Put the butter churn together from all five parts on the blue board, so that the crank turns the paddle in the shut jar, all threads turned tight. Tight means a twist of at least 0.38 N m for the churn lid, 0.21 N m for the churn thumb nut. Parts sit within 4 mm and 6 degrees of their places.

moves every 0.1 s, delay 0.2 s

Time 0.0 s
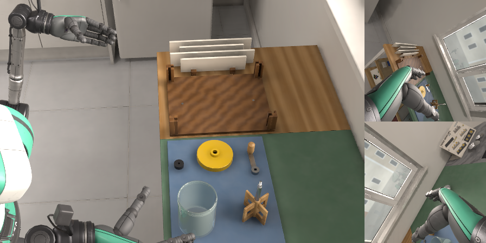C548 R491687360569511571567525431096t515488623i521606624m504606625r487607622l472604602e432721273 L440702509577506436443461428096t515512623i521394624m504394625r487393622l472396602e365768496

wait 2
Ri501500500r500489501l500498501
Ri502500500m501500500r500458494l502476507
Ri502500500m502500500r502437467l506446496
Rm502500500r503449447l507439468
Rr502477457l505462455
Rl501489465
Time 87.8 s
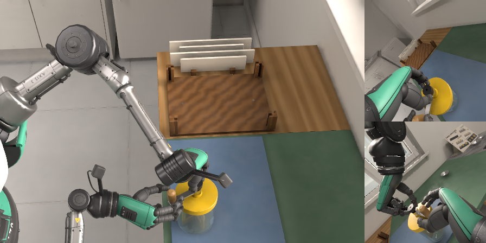C548 R491744406574531560563500423035t515522624i524571625m506572625r490540566l479539560e432761320 L506740417502600504459504409022t515473624i524437625m506437625r490457556l478458551e442665453

L501499501500555499500
L501499502500555498500e469527547
L501499502499552498500
L501499502499548499500
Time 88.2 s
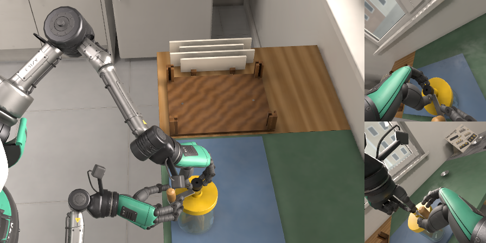C548 R491744406574531560563500423035t515522624i524571625m506572625r490540566l479539560e432761320 L506741416503600502406503466022t515473624i524436625m506437625r490457556l478458551e431668472

Rt500501500 L502499502499545499500
L502498501499542499500
L502498501499540499500
Re500500500 L502499501499541499500t499480494e506531505
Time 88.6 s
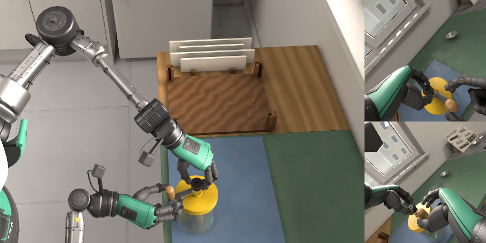C548 R491744406574531560563500423035t515521625i524571625m506572625r490540566l479539560e432761320 L506741416503600499406503535022t516473624i524436625m506437626r490457556l478458551e422678484

Rt499502499 L501499502499543500500e514537499
L501500502499546500500
L500500501499550500500
Rt500501500 L500500500499554500500
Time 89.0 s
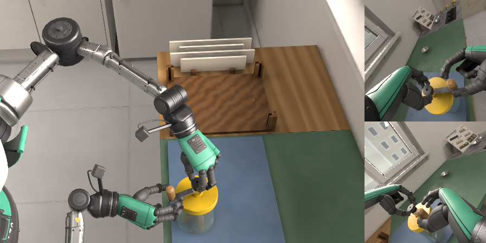C548 R491744406574531560563500422035t515522624i524571625m506572625r490540566l479539560e432761320 L506741416503600498442503581022t516473624i524436625m506437626r490457556l478458551e424689486

L500501500499556501500e539508463
R500500500 L500501500499556501500
L499501500500556500500
L499502499500553500500e533498447
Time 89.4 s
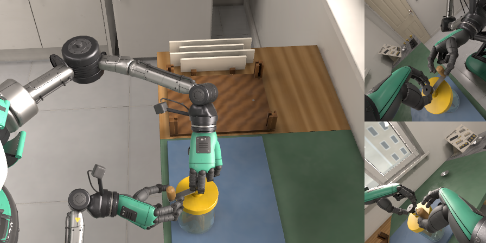C548 R491744406574531560563500422034t515523624i524571625m506572625r490540566l479539560e432761320 L506741416500600496512504599022t515473624i524436625m506437626r490457556l478458551e437695476

L499502499500544501500
L499501500501531501500
L498501500501516501500
hold
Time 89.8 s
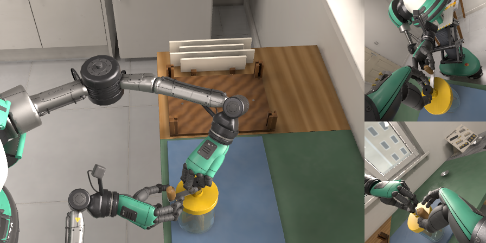C548 R491744406574531560563500422034t515523624i524571625m506572625r490540566l479539560e432761320 L506741416498600497575504567022t514472624i524436625m506436626r490457556l478458551e450695457

L499501501
hold
Lt501482495i498510497
Rt501500500 Lt501489497i499506498m500507497
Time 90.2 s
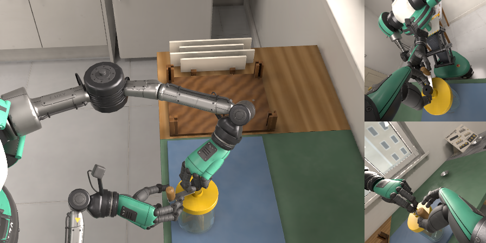C548 R491744406574531560563500423034t515523624i524571625m506572625r490540566l479539560e432761320 L506741416497600497583504555022t514472624i524436625m506436626r490457556l478458551e452695452

Rt501500501 L499501500500499501500t500498500i500501500m500501500
L499501500500495501500t500501500i500499500m500499500
L499501501500484501500t500501500i500498500m500498500
L500500501500471501500t500501500i500498500m500498500e486499530
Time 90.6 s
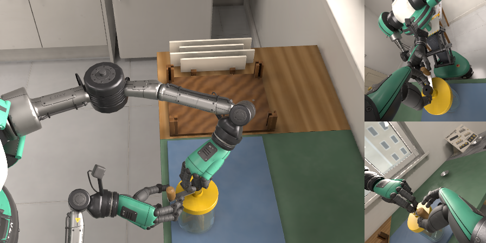C548 R491744406574531560563500422034t515522624i524571625m506572625r490540566l479539560e432761320 L506741416497600498583503556023t514474624i524436625m506436626r490457556l478458551e452695452

Rt499500499 L500499501499457501500t500502500i500497500m500498500
L500498501499448501500t501507500i500492500m500491499r500502502l500501502e467497551
L500496501498444501500t501508500i500491500m500488499r500501504
L500496501498443501500t501505500m500491499r500503505l501502506
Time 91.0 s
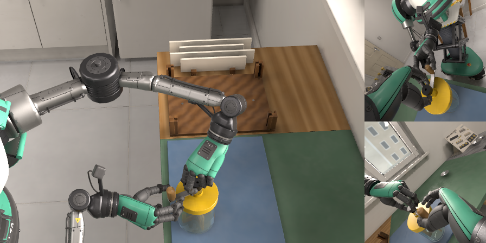C548 R491744406574531560563500423034t515523625i524571625m506572625r490540566l479539560e432762320 L506742416499600497557503582028t514475624i524433626m506433626r490457556l478458551e447695463

L500498500498443501500m500498500r500501506l501501503e459492538
L500498500498445501500l501502504
L499498499498450501500r500500504l501501503e470483520
L499498499498454500500
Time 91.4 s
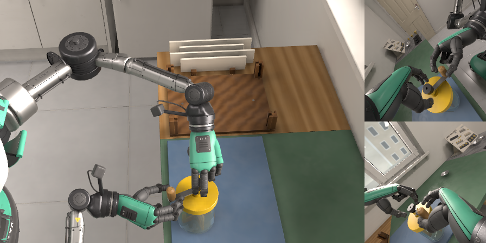C548 R491744406574531560563500423034t515523624i524571625m506572625r490540566l479539560e432761320 L506741417502600497482503598044t515482624i524424626m506422625r490460561l478460556e431693481

L500498499498457500500r500500502l500500502e485481506
L500499499498458501500
L499500499499458501500e500491498
L499501499499455501500
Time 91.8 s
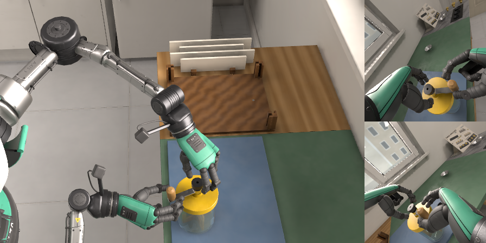C548 R491744406574531560563500423034t515523624i524571625m506572625r490540566l479539560e432761320 L506741416504600497425505566044t515482624i524424626m506424625r490460565l479461559e422686487

L501500500499452501500
L502497500499449501500
L500500499500446502500e532483469
L499500499500444502500
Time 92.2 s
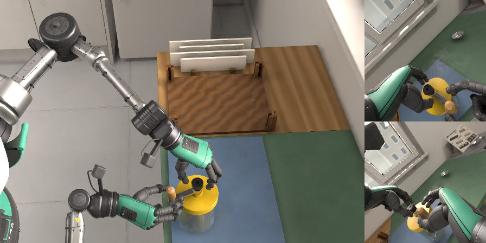C548 R491744406574531560563500422034t515523624i524571625m506572625r490540566l479539560e432762320 L506741416505600497401505510044t515482624i524424626m506424625r490460566l479461559e424683485

L500500499500443502500
L500501499499443503500e535495455
L499500499499443503500
L498500499500444503500e525495453
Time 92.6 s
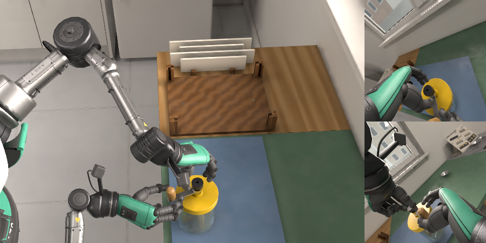C548 R491744406574531560563500422034t515523624i524571625m506572625r490540566l479539560e432761320 L506740417505600499422504438044t515482624i524424626m506424625r490460566l479461559e437678471

L498501499500444504500e520492453
L499500498499444504500e515487451
L499499498499444503500e512494457
L499498498499451502500e509499466
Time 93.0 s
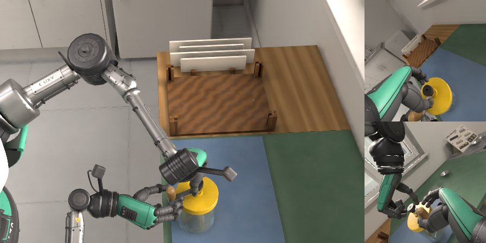C548 R491744406574531560563500422034t515523624i524571625m506572625r490540566l479539560e432762320 L506741417503600501489501401044t515482624i524424626m506424625r490460566l479461559e448676453

L499499499499461502500
L500498500499476502500e503504488
hold
hold
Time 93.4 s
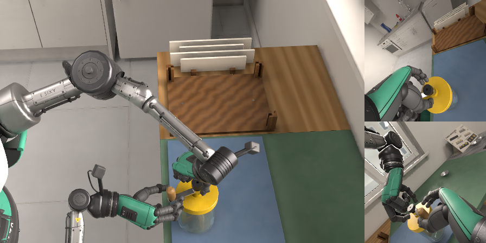C548 R491744406574531560563500422034t515523624i524571625m506572625r490540566l479539560e432761320 L506740416501600501556500417044t515482624i524424626m506424625r490460566l479461559e452675439

hold
Lt500499500i499502500m500501500
L501500500t500495500i499506500m500505500
Lm500505500
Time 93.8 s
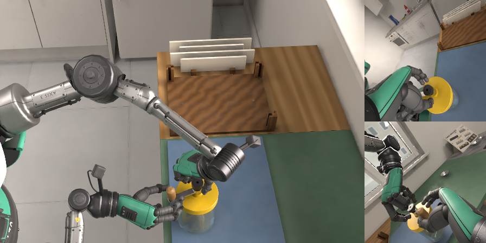C548 R491744406574531560563500423034t515523624i524571625m506572625r490540566l479539560e431761320 L506740417500600500563500422044t515482624i524424626m506424625r490460566l479461559e452675438

Lt500496500i500506500m500505500
L500500500t500496500i500506500m500505500
Li500506500m500505500
Lt500496500i500506500m500505500
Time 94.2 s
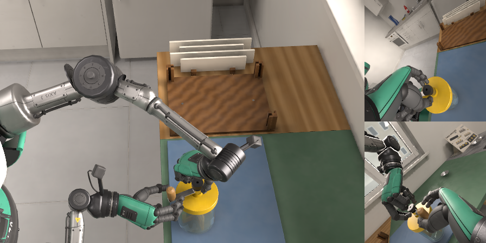C548 R491744406574531560563500423034t515523624i524571625m506572625r490540566l479539560e431761320 L506740417500600500562500422033t515478624i523430626m506429625r490460566l479461559e452675438

L500499500t500496500i500501500m500505500
Lt500501500m500505500
L500499500500501499500t500499500i500503499m500501500
L500500500500512499500t501492498i500507498m500503498r500500499
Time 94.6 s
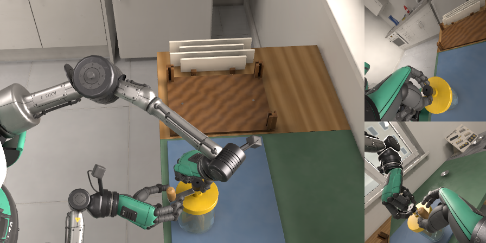C548 R491744406574531560563500423034t515523624i524571625m506572625r490540566l479539560e431761320 L506740417500600500562500422025t515475624i524435626m506435626r490460566l479461559e452675438

L500500500500525499500t501485496i499509497m500506497r500500497l501500497
L500499500500539499500t501485496i499509498
L500499500500549499500m500506498r500500497e485479521
L500498500500555499500t501485496m500507497r500500497l501500497
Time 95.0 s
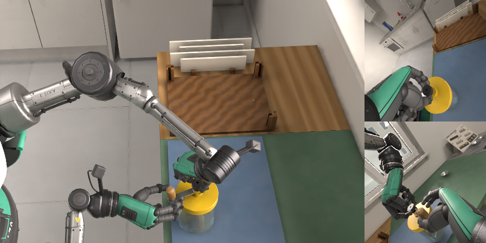C548 R491744406574531560563500423034t515522624i524571625m506572625r490540566l479539560e431761320 L506740417500600500548500412023t515474624i524436625m506436625r490460565l479461559e451674440

L500498500500556499500t501483495i498510497m499508497
L500498500500555499500t501481495i498511497r499500497e478488536
Rt501500500 L500498501500555499500r499500497l500500498
L500498501500555499500m500508497e473498542
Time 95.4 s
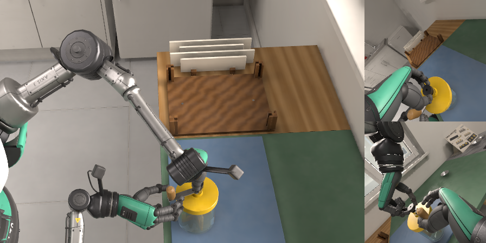C548 R491744406574531560563500423034t515522624i524571625m506572625r490540566l479539560e432761320 L506740417500600500476500403022t515474624i524437626m506437625r491460561l480461555e445666450

L500498501500555499500t501480494r500499498l500499498
L500498501500555499500e472521548
Rt500501500 L500499502500555499500
L500499503499552499500i498511496r500499499l500499499
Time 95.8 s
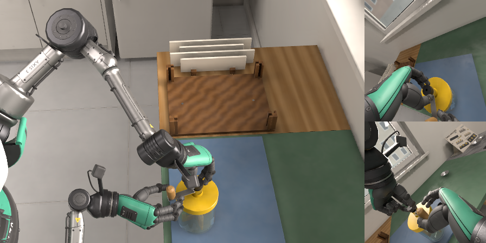C548 R491744406574531560563500423035t515522624i524571625m506572625r490540566l479539560e432761320 L506740416500600500414500448022t515473624i524437626m506437625r490460558l479461553e434665467

L500499502499550499500
Rt499502500 L501499502499547499500e487518517
L502499502499544499500r499499499l500499499
L502499502499542500500e503529508
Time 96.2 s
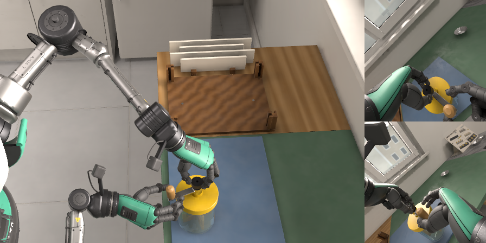C548 R491744406574531560563500423035t516522624i524571625m506572625r490540566l479539560e432761320 L506741416500600501402500521022t515473624i524437626m506437625r490459557l479459551e424676482

L501499502499543500500
L501500502499545501500
L501499501499549500500
L500500500499553501500e530514478
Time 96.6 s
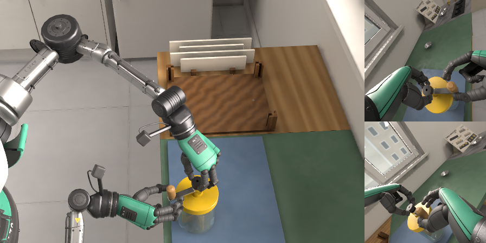C548 R491744406574531560563500422034t515523624i524571625m506572625r490540566l479539560e432762320 L506741416501600501433500575022t516473624i524437626m506437625r490458556l478458551e424686485

L500500500499555501500
Rt500501500 L500501500500556501500e538507461
L499501499500556501500t500481494r500499500
L499501499500556501500
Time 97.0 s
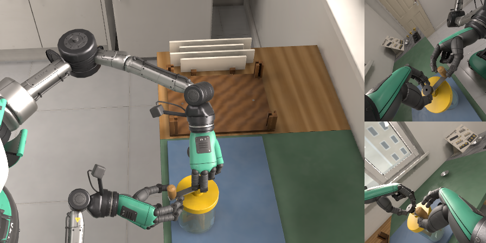C548 R491744406574531560563500422034t515523624i524571625m506572625r490540566l479539560e432761320 L506741417501600501490499600022t516473624i524436626m506437625r490458556l478458551e435692477

L499501499500549501500e528501453
L499501499500539501500
L499500500500524501500
hold
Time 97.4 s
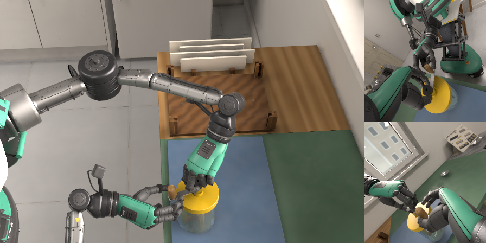C548 R491744406574531560563500422034t515523624i524571625m506572625r490540566l479539560e432761320 L507741417501600500569499572021t515473624i524436626m506437625r490457556l478458551e449693460

Rt501500500 L499500501501502501500
hold
Lt500483495i498510497m500508497
Lt500492499i499505499m500504499
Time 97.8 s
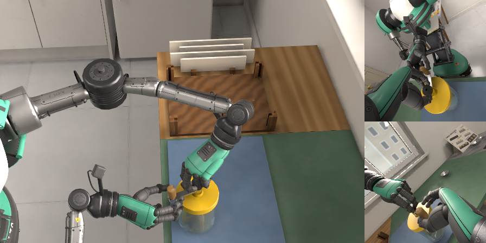C548 R491744406574531560563500422034t515523624i524571625m506572625r490540566l479539560e432761320 L506741417500600499583500556021t515473624i524436626m506436625r490457556l478458551e452693454

Lt501500500i500499500m500499500
L500499500500491500500t501501500i500499500
L500499500500480500500t500501500i500498500m500498500
L501499501500465500500t500502500i500498500m500498500e483498533
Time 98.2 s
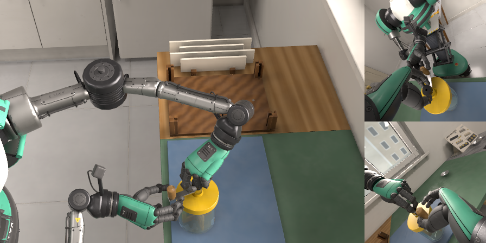C548 R491744406574531560563500423034t515522624i524571625m506572625r490540566l479539560e432761320 L506741417500600500582500557024t515474624i524435626m506435626r490457556l478458551e452693453

L500499501500453501500t500504500i500497500m500497500
L500498501499446501500t500509500i500489499m500490499r500501502l500501503e467496548
L500497501499444500500t500506500i499490499m500490499r500502506
L500497500499443500500i499494500m500494500r500501504l501502506
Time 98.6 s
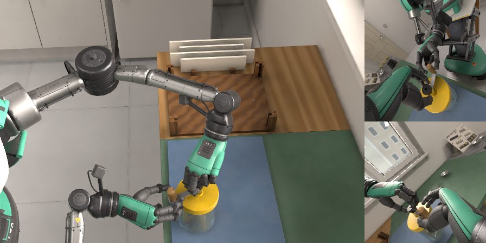C548 R491744406574531560563500423034t515523624i524571625m506572625r490540566l479539560e432761320 L506741417500600501542499591031t515477624i524432626m506431626r490457556l478458551e446693465

L500498499499443500500m500499500l501501503e463489533
L499499499499447500500i500501500m500502500r500500502
L499498499499451500500l500500502e475478515
L499499499499453500500r500500502
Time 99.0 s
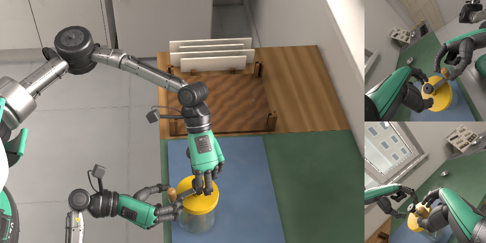C548 R491744406574531560563500423034t515523624i524571625m506572625r490540566l479539560e432761320 L507741417499600501465499594044t514482624i524423626m506423625r490459561l479460556e431690481

L500498498499455499500r500500502
L499501498500457500500r500500502l500500502
L500500499500455500500r500500502e504493495
L500500499500452501500
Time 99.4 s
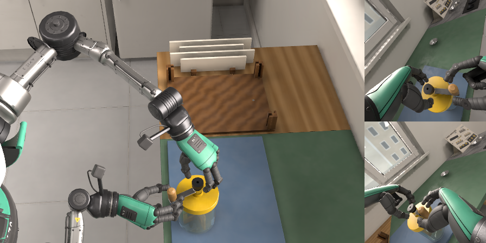C548 R491744406574531560563500423034t515523624i524571625m506572625r490540566l479539560e431760320 L506741417500600500415500552043t515482624i524424625m506424625r490459564l478460558e423682485

L500500499500448500500r500501501l501500501
L500498498501446500500r500501501
L499500498501445501500e531484464
L500500499501444501500
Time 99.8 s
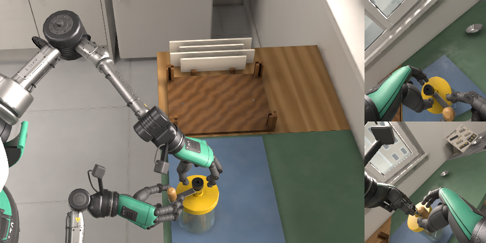C548 R491744406574531560563500422034t515523624i524571625m506572625r490540566l479539560e432761320 L506741417500600499401500486043t515482624i524424625m506424625r490459565l479461559e427678481

L500500499501444502500
L499501498501444502500e529493453
L498501499501444502500
L499499499501444502500e522503458
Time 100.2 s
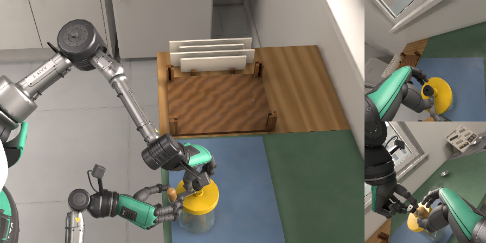C548 R491744406574531560563500422034t515523624i524571625m506572625r490540566l479539560e432761320 L507741417500600499440499420043t515482624i524424625m506424625r490460566l479461560e440674466

L499500498500444503500e518502458
L499501499500444503500e516502458
L499500499501450502500e509501466
L499500499501460501500
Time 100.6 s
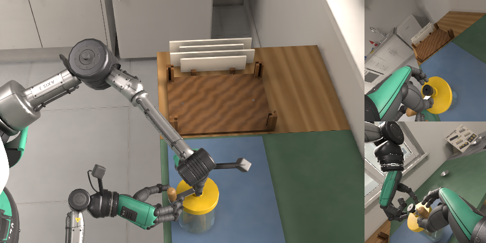C548 R491744406574531560563500422034t515523624i524571625m506572625r490540566l479539560e432762320 L507741417500600499516499401043t515482624i524424625m506424625r490460566l479461560e449674449

L500500499500473500500
hold
L499500500500497500500
L499499500
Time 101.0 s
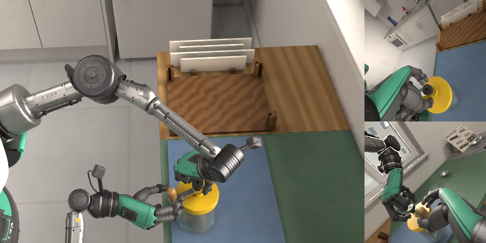C548 R491744406574531560563500422034t515523624i524571625m506572625r490540566l479539560e432761320 L507740416500600500563500422043t515482624i524424625m506424625r490460566l479461560e452676439

hold
Lt500495500i500505500m500505500
L500500501
Li500505500m501505500
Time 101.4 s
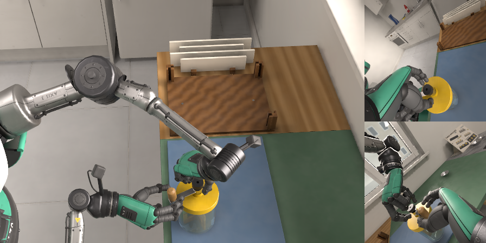C548 R491744406574531560563500423034t515523624i524571625m506572625r490540566l479539560e432761320 L506740417500600500563500422043t515482624i524424625m506424625r490460566l479461560e453676439

Lt500496500i500505500m501505500
Lt500496500i500505500m500505500
Lt500496500i500505500m500505500
Lt500496500i500505500m500505500
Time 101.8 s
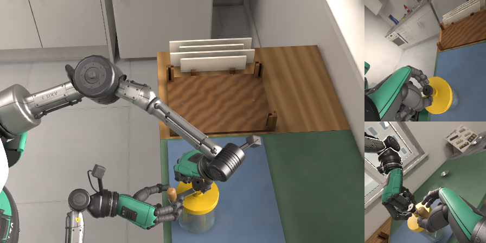C548 R491744406574531560563500423034t515523624i524571625m506572625r490540566l479539560e432761320 L506740417500600500563500422030t515476624i524431625m507432625r490460566l479461560e453676439

Lt501500500i500505500m500505500
Lt501497499i500502499m500501499
Lt501488497i499504498m500504498r500500498l500500498
L500500500500506500500t501480495i499507498m499506497r500500497
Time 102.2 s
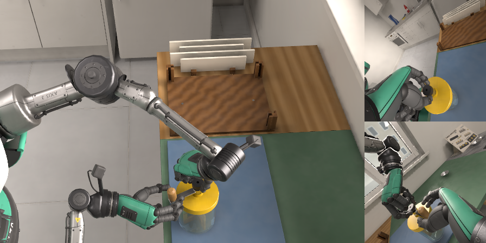C548 R491744406574531560563500423034t515523624i524571625m506572625r490540566l479539560e432761320 L506740417500600500563500422025t515475625i524435626m506436626r490460566l479461560e452676439

L500500500500518500500t501479494i498509498m499508497l501500497e496490503
L500499501500532500500i498510497m499509496r500500497
L499499501500545499500i498511497r500500497l501499498
Rt499500500 L499499500500553499500l500500498e484480525
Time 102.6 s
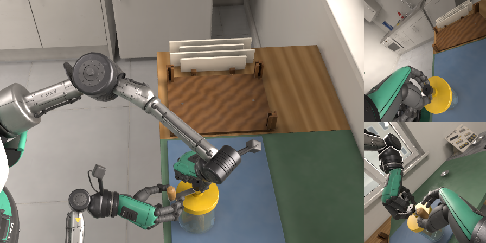C548 R491744406574531560563500423034t516522624i524571625m506572625r490540566l479539560e432761320 L507741417500600500549500413022t515472624i524435625m506436625r490460563l479461557e452675439

L500499500500556499500r500500497l500500498
L500499500500556499500e479486534
L500498500500555499500r500499497l500499498
L500498501500555499500e473495542
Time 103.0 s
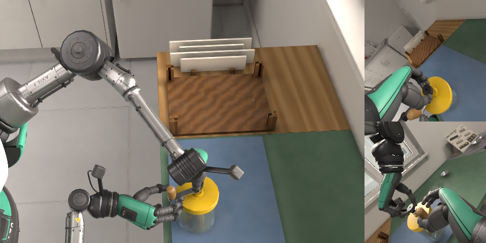C548 R491744406574531560563500423034t515522624i524571625m506572625r490540566l479539560e432761320 L506741417500600500477500403022t515472624i523435625m505436624r490460560l479460555e446668449

L500498501500555499500
L500498501499555499500t500481494m501508497r500499498l500499498
L500498502499555499500e471525548
L500498502499554499500
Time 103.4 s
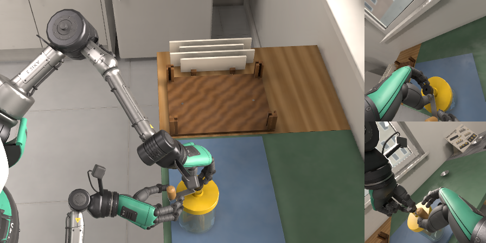C548 R491744406574531560563500423035t515522625i524571625m506572625r490540566l479539560e432761320 L506741417499600501414500448022t515472624i523435625m505436624r490459558l478459553e436666465

L501498502499551499500r500498499
L501498502499548499500e484519520
L501498502499545499500
L501499502499543499500e498525510
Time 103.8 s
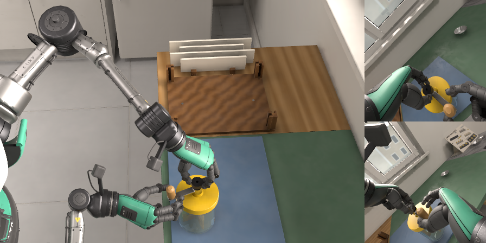C548 R491744406574531560563500423035t515522625i524571625m506572625r490540566l479539560e432761320 L506741417499600501402499521022t515472624i524435625m507436625r490457556l478458551e425675481

L502499502499543500500
Rt501501499 L501499503499545500500
L501499502499547500500
L501500501499551500500
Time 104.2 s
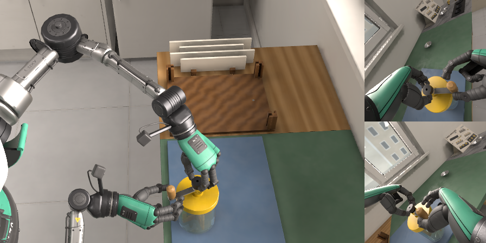C548 R491744406574531560563500422035t515522624i524571625m506572625r490540566l479539560e432761320 L506741417500600501433499575022t515472624i524435625m507436625r490457556l478458551e424684485

Rt500501500 L500500500499554501500
L500500500499555501500e537510466
L500501499499556501500
L499501499500556500500
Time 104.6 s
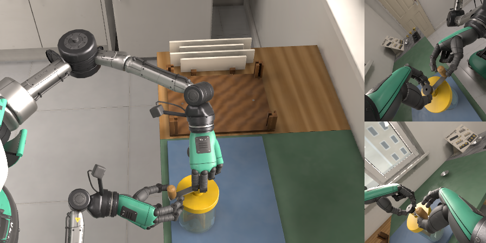C548 R491744406574531560563500422034t515522624i524571625m506572625r490540566l479539560e432761320 L506741417501600501500499600022t515472624i524435626m507436625r490457556l478458551e433691479

L499501499500553501500e532500450
L499500499500544501500
Rt500501500 L499500499501532501500
Rt500501501 L499500500501517501500
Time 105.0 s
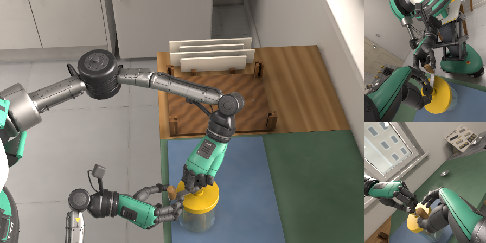C548 R491744406574531560563500422034t515522624i524571625m506572625r490540566l479539560e432761320 L507741417501600499569500572022t515472624i524435626m507436625r490457556l478458551e447693462

hold
hold
hold
Lt500488497i499507498m499506498
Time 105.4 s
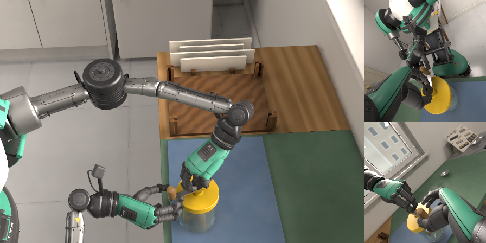C548 R491744406574531560563500423034t515522625i524571625m506572625r490540566l479539560e432761320 L506741417500600500583500556022t514472624i524435626m507436625r490457556l478458551e452693453

L499499500500498500500t500497500i500502500m500501500
Rt499501499 L499499500500488500500t500501500i500499500m500499500
L500499501500475500500t500501500i500498500m501498500
L500499501500461501500t500501500i500498500m500498500e480498536
Rt500499500 L500498501500451501500t501502500i500497500m500498500
